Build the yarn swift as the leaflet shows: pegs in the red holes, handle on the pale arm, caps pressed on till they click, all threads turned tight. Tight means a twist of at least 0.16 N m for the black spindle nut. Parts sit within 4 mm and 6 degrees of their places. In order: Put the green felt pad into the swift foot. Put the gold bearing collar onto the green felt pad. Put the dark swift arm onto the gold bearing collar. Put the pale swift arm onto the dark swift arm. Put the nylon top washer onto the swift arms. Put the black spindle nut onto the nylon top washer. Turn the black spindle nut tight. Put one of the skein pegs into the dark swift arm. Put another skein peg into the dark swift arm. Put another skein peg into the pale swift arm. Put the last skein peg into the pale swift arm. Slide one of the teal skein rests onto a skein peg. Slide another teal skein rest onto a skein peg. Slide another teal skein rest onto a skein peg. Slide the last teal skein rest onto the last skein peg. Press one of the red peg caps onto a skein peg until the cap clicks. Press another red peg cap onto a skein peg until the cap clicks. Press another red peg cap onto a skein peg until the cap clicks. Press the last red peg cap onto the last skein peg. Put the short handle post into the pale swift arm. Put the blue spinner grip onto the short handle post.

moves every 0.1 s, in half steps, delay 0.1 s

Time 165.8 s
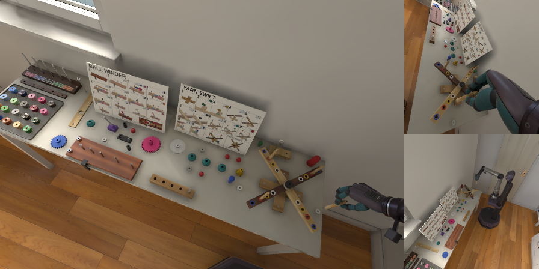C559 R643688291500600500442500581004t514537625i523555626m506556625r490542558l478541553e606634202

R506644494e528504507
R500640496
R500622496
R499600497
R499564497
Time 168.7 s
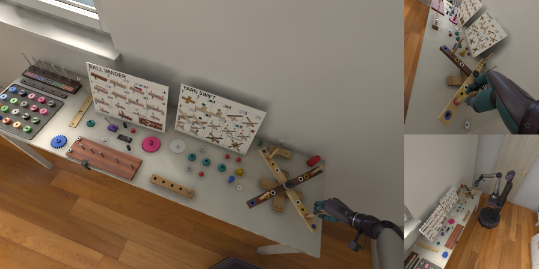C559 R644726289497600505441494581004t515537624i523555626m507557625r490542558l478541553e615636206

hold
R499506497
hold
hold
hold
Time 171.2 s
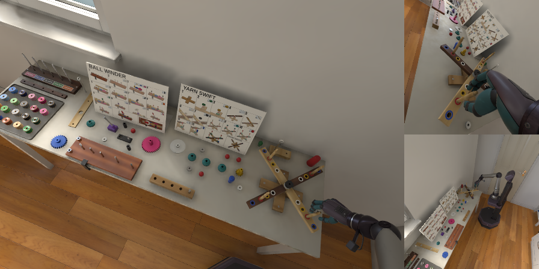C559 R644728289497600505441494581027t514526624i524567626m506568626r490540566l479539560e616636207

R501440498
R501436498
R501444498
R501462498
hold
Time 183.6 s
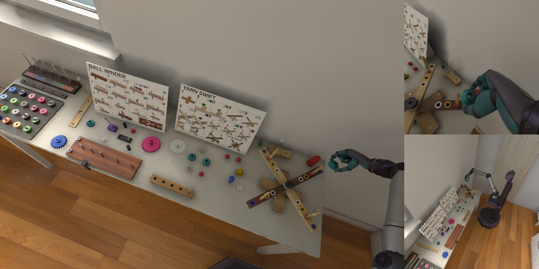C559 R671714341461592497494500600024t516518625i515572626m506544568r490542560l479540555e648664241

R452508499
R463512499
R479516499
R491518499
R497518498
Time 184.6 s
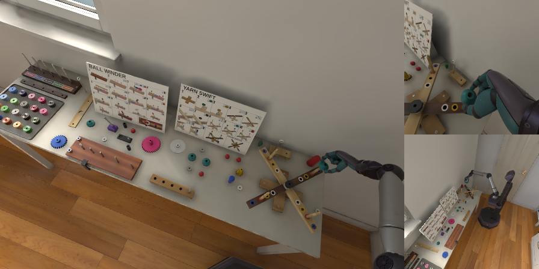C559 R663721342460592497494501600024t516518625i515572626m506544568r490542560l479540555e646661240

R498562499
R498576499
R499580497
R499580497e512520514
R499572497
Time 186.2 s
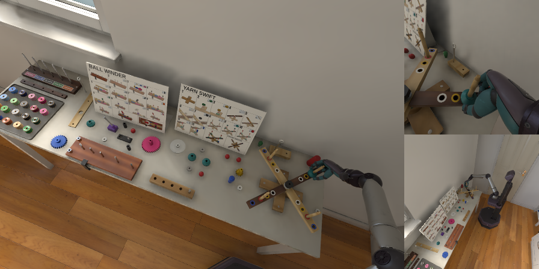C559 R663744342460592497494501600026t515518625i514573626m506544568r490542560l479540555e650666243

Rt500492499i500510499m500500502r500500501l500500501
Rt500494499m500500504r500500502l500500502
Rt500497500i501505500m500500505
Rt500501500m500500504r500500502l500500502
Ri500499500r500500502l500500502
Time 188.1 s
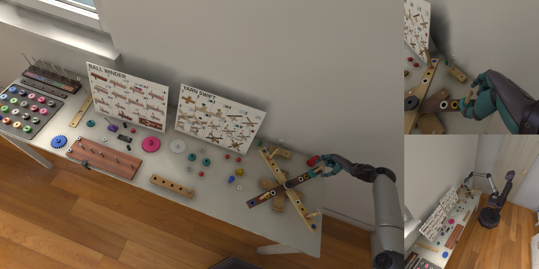C559 R663726342460592497494500600035t515512625i515581626m506543574r490540566l478539559e647662241

R454386503
R416422509
R383462513
R365490516500498500500
R360506517
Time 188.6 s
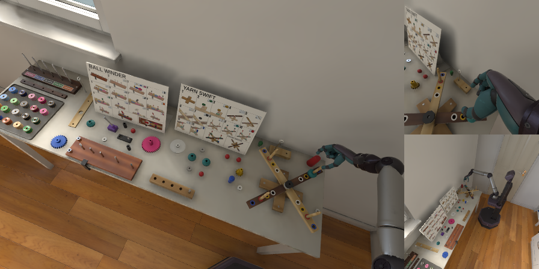C559 R650708344460592497494501600035t515512624i515581626m506543574r490540566l478539559e638655238

R357514518
R357518518
R355518517500498500500
R356518515
R356518515
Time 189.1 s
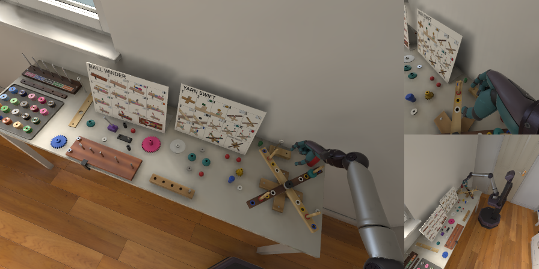C559 R621712348460592496493501600035t515512624i515581626m506543574r490540566l478539559e628649238

R358518516
R358518516
R358518516501498498500
R358516516
R356518515
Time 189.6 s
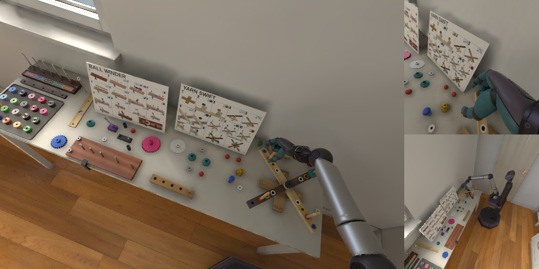C559 R593716352461592496492501600035t515512624i515581626m506543574r490540566l478539559e618647240

R358518516
R357518518502498501500
R357516518
R358518516
R356518515
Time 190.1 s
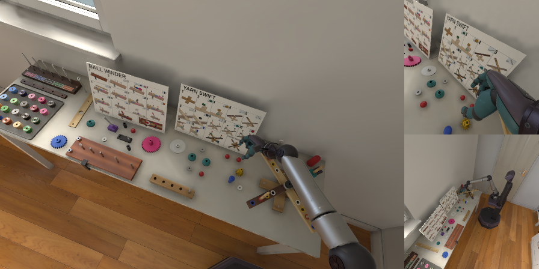C559 R564720356461592496490501600035t515512624i515581626m506543574r490540566l478539559e607649246

R361528515
R366542514
R386568512500498500500
R412594508
R441616505
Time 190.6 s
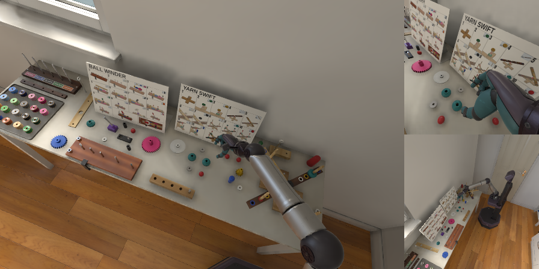C559 R538728359461592495490501599035t515512624i515581626m506543574r490540566l478539559e593654253

R468628502
R487622499
R495602497
R500572496
R500540496
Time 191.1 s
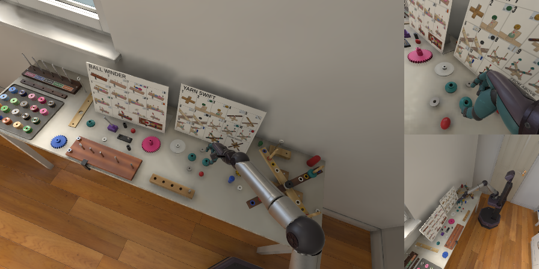C559 R532751360461592495489501599035t515512624i515581626m506543574r490540566l478539559e589663262

R502518497
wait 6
R501496498
hold
hold
R503512499
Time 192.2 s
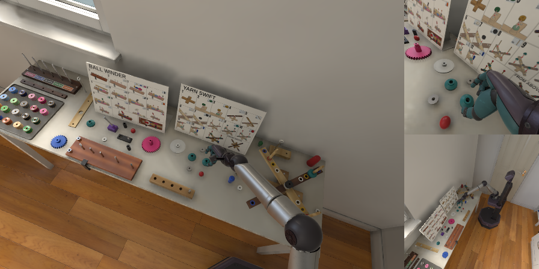C559 R532755360461592495489501599035t515512624i515581626m506543574r490540566l478539559e589665264

R503526499
R503544499
R502552497
R502548497
R502538497
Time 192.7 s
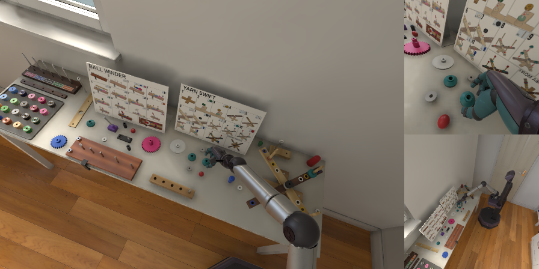C559 R532762360461592495489501599035t515512624i515581626m506543574r490540566l478539559e589668266

R501522498
hold
R499504497
Rt500505500i500495500
hold
hold
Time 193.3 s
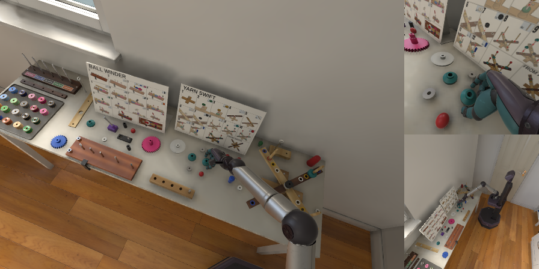C559 R532765360461592496490500599034t515513625i515580626m506543574r490540566l478539559e590670268

Rt500504500i500495500
Rt500504500i500495500
R500504496500500500500t499504500i499495500
Rt499505500i499494500
Ri500494500
Rt499505500i500493500
Rt499505499i500492499
Rt499504499i500494499
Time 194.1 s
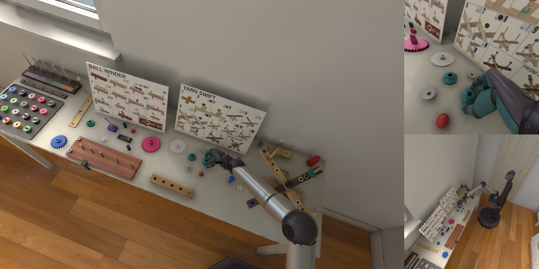C559 R532765360461592496490500599026t516518625i515575626m506543574r490540566l478539559e590670268

Rt500506499i501492498m500500497r500500497l501501498
hold
Rt500507499i501492499m500500497l501500497
Rm500500497r500500497l500500498
hold
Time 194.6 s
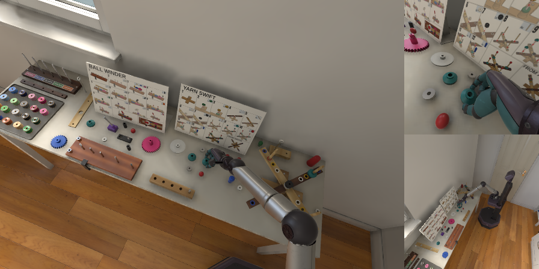C559 R532765360461592496490500599024t516519624i515573625m506544571r490540563l479539557e590670268

Rm500500497r500500497l500500498
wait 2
R500494496m500501498r499501499l500501499
R500480496
R499454497
R502426497t500505499i500494499r500501500
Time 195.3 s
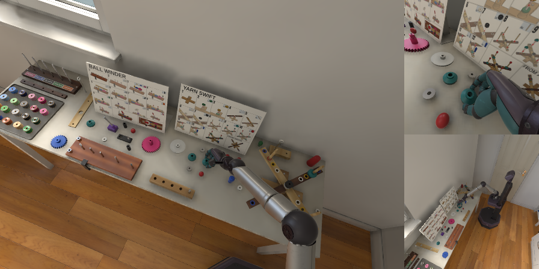C559 R532765360461592496490500599025t515519624i515573626m506544566r490541559l478540554e590670268

R513398489500498500500m500499501
R528382480500496500500r500500501
R555380463500492500500m500499502l501500501
R575390447500488500500
R595408433500486500500
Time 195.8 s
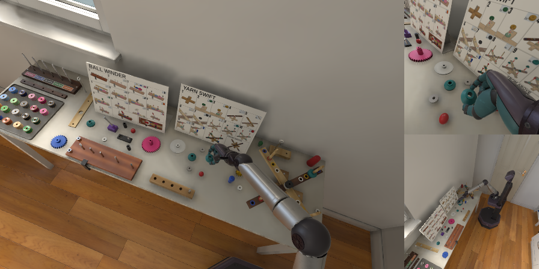C559 R536747357461592495488500599025t515519624i515573626m506544567r490541560l478541554e593660260

R605422425500484500500
R611430419500482500500
R613434418500482500500
R614436416500482500500t501507499
R613436418500482500500i501493499m500501499l500500499e555464411
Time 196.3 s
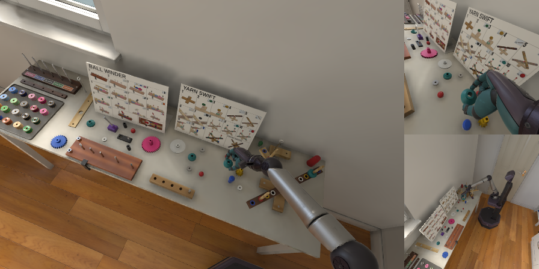C559 R556731343462592492478500598025t515519624i515573626m506543568r490541560l479540555e610649244

R613436418498482499500r500501499
R613436418497482501500
R616436418499482502500m500500499
R616438418499482502500
R616446418500482500500
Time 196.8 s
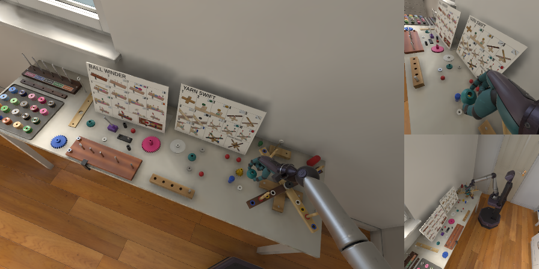C559 R579718327463592487467500594025t516519624i515573626m506544567r490542559l478541554e619642226

R610458421500482500500
R585488439499486502500
R557514459499490502500
R529524478
Rt501505500i500495499
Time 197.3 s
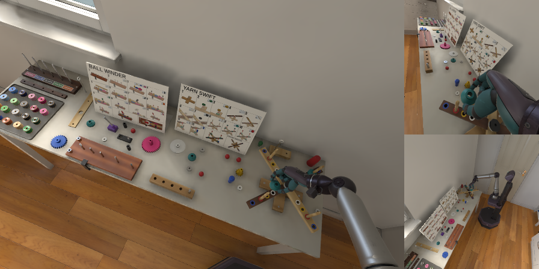C559 R598712314465592484457500591025t516519624i515573626m506544566r490542559l478541554e620639215

R506506494m500500501
Rr500500501l500500501
Rt501506499
hold
R501498498
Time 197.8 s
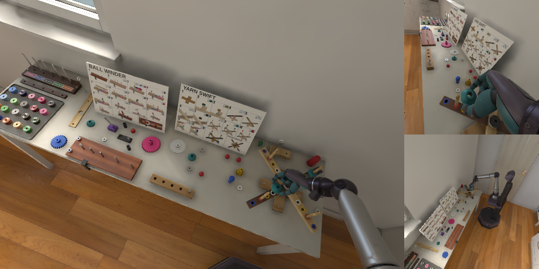C559 R599714313465592483456500590025t516518625i514573625m506544567r490542560l478541555e621639215

hold
R494500494
R484502488
R471504483
R462506478
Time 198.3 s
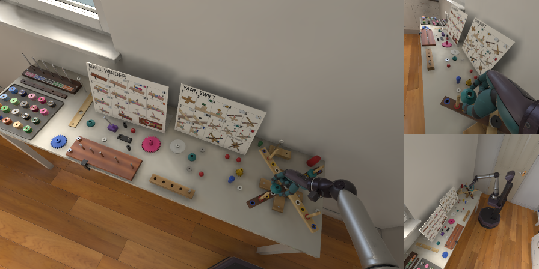C559 R598715312465592483456500590025t516519624i514573625m506544567r490542560l478541555e621639215

R466508480
R477514484t499505499m500500501
R489518491
R496518495
R499518497
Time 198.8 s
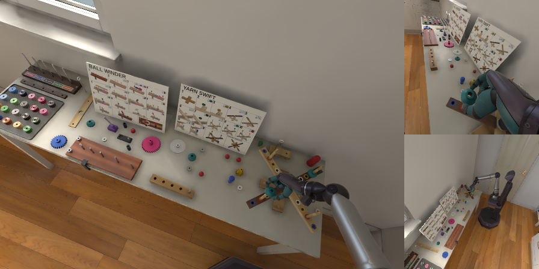C559 R593717309465592483456500590025t515519624i514573625m506544568r490542560l478541555e618638213

R501518498
R501522498
R501524498
R501536498
R501552498
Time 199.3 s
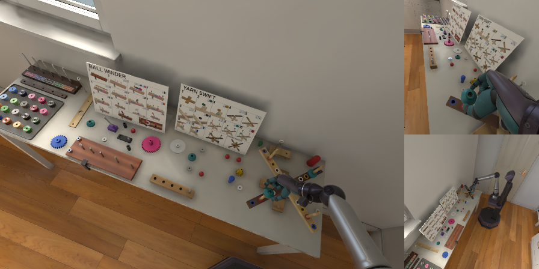C559 R593722309465592483456500590025t515519624i514573625m506544568r490542560l478541555e620638215

R499568497
R499580497
R499580497
R500578496
R502564497
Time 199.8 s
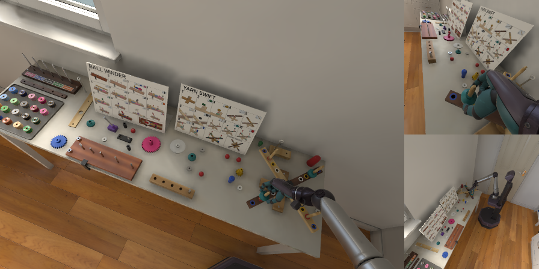C559 R593736309464592483456500590025t515519624i514573625m506544568r490542560l478541555e625641220

R502548497
R501528498
R499514497
hold
hold
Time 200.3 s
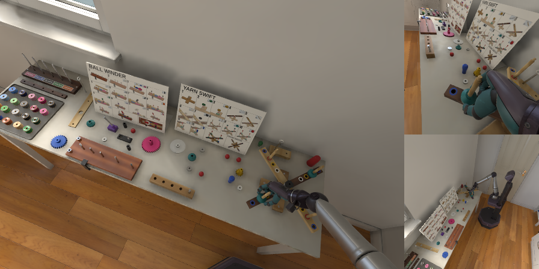C559 R593744309465592483456500590025t515519624i514573625m506544568r490542560l478541555e630644224

hold
hold
hold
Rt501504500i501496500
Rt500501500i500499500
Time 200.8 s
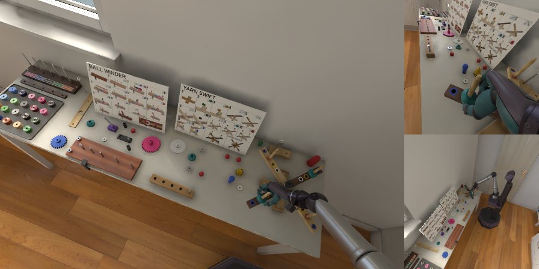C559 R593744309465592483456500590025t515519624i514573625m506544568r490542560l478541555e630644224

Rt500499500i500501500
Rt500497500i500503500
Rt500495500i500505500
Rt500493500i500507500m500500503r500500502l500500502
Rt500496500m500499504r500498503l501499503
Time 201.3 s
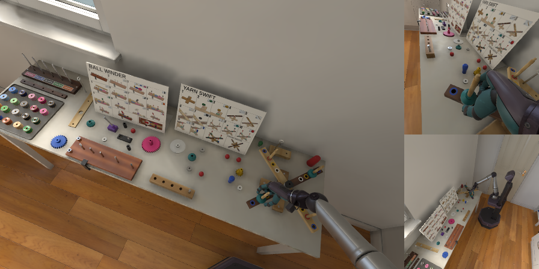C559 R593744309465592483456500590031t515515624i515578626m506544568r490542560l478541555e630644224

Ri500503500m500500505r500498503
Rm500500503r500499503l501499503
Rm500500502
Rr500500502
hold
Rr500500501
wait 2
R501484498
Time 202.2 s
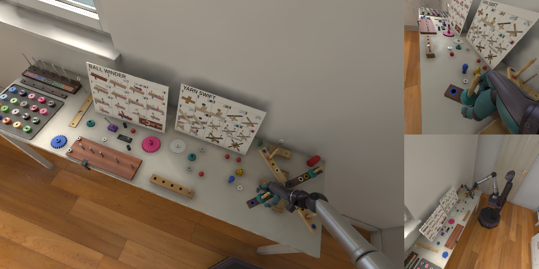C559 R593744309465592483456500590036t515512624i514582626m506543574r490540566l479539559e630644224

R501466498
R501434498
R501406498
R500380500
R497366501
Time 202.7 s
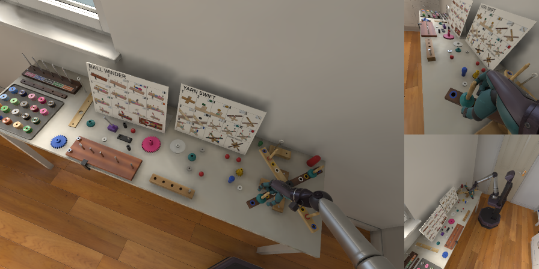C559 R593736309465592483457500590036t515512624i514582626m506543574r490540566l479539559e626642220

R489366507
R475378515499504502500
R445422535499510502500
R417470553500516500500
R399512568500518500500
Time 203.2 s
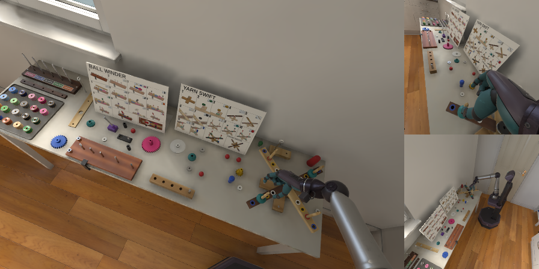C559 R589712312464592484458500591036t515512624i514582626m506543574r490540566l479539559e616637213

R391534575500520500500
R390544577500522500500
R388550576502522501500
R388552576503522499500
R388552576503522499500
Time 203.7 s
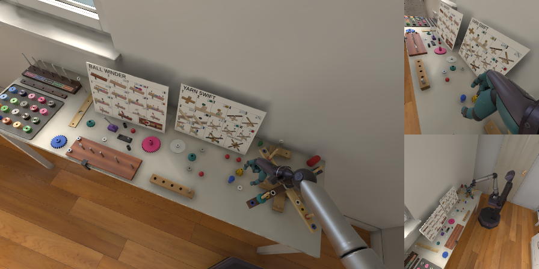C559 R569717327462592488471501596036t515512624i514582626m506543574r490540566l479539559e615641226

R388552576503522499500
R388552576503522499500
R388552576503522499500
R388552576503522499500
R388552576503522499500
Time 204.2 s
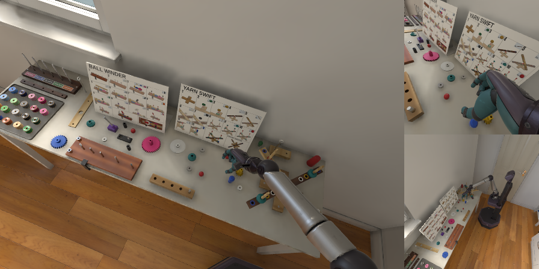C559 R546728343461592493485501599036t515512624i514582626m506543574r490540566l479539559e603647243

R389554574503522499500
R391556575503522499500
R393560571503520499500
R403572566502518501500
R416582555502516501500
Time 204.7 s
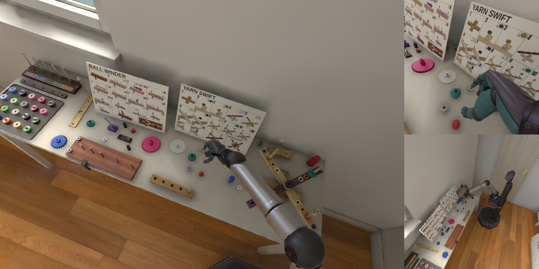C559 R525739358461592499500501600036t515512624i514582626m506543574r490540566l479539559e581659256

R445584537
R470574519
R490550506
R499526502501502498500
hold
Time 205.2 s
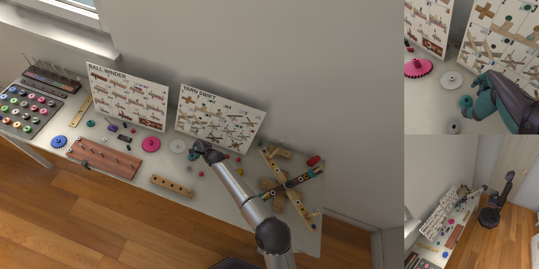C559 R513753366461592502506501600036t515512624i514582626m506543574r490540566l479539559e569672263

R501502498
hold
hold
R502512497
R501528498
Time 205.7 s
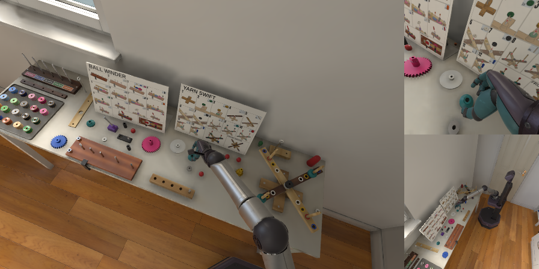C559 R513755366461592502507500600036t515512624i514582626m506543574r490540566l479539559e568673263

R501544498
R501552498
R502548497
R502538497
hold
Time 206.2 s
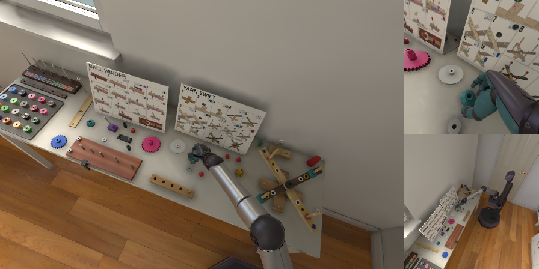C559 R513764366461592502507500600036t515512624i514582626m506543574r490540566l479539559e567676265

R501510498
hold
Rt500505500i501495500
Ri500495500
hold
R500504496t500505500i500495500
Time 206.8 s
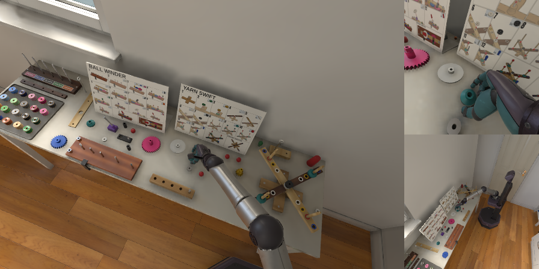C559 R513765366461592503507500600033t515514624i515580626m506543574r490540566l479539559e566677266

Ri500495500
Rt499504500i500494500
Rt499504500i500494500
Rt499504500i500493499
Rt499504500i500493499
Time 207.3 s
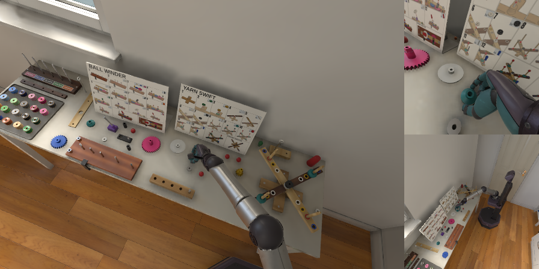C559 R513765366461592503507500600027t516518624i515576626m506543574r490540566l479539559e566677265

Rt499501500i500497500
Rt500505499i501494499m500500499r500500499l500500499
Ri501493499m500500497r500500497l500500497
Rt500506499
Rt499506499m500500497r500500497
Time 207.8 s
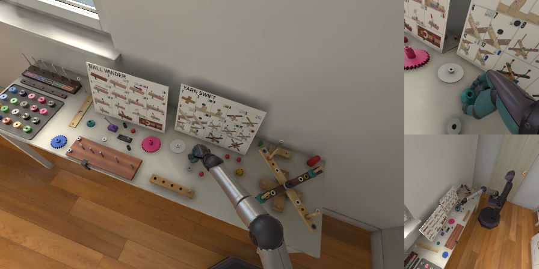C559 R513765366461592503507500600025t516519624i515574625m506543572r490540564l479539558e566677266

Rm500500497r500500497l501501498
hold
Rm500500497r500501498l500501498
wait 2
R500494496m500501499r499501499l500500499
R500484496
R499462497
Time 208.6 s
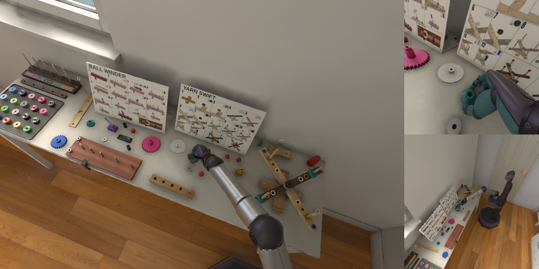C559 R513765366461592503507500600025t516519624i515574625m506544567r490541560l478540554e566677265

R503436499
R513406498
R525388496
R551384496t501506499
R578394493
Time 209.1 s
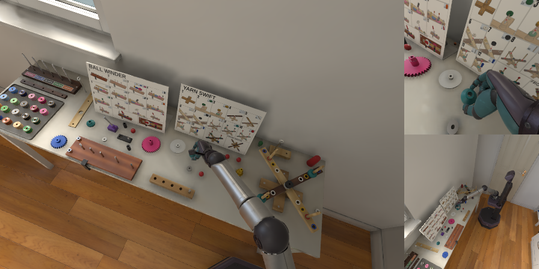C559 R515753366461592503507500600025t515519624i515574625m506544566r490542559l478540554e569671262

R605412492
R620426490
R629436490
R632440489
R634444489
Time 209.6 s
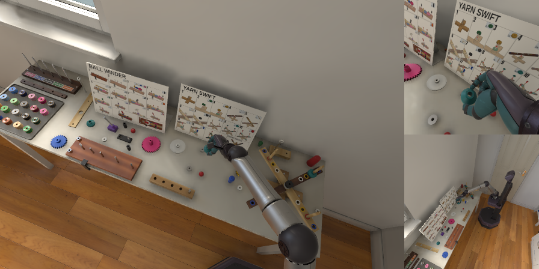C559 R534736365461592503507500600025t515519624i515574625m506544566r490542559l478540554e583659257

R634444489
R634446489
R633446490
R634446489
R634446489
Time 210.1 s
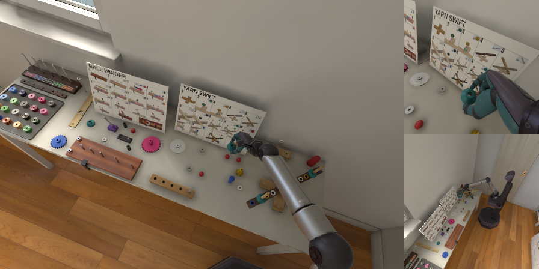C559 R560725363461592503507500600025t515519624i515574625m506544566r490542559l478540554e599653251

R634446489
R634444489t502506499
R633444490
R634446489
R634448489
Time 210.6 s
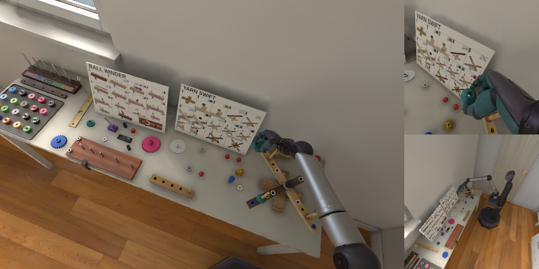C559 R587714362461592503507500600025t516519624i515574625m506544566r490542559l478540554e611650246

R634454489
R627478489
R614506491
R581534492
R545546494
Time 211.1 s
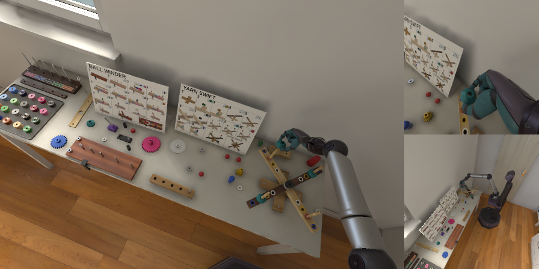C559 R613708360461592502507500600025t517519624i515574625m506544566r490542559l478540554e621651244

R518538497
Rt499506500
hold
hold
Rt500506499i500495499
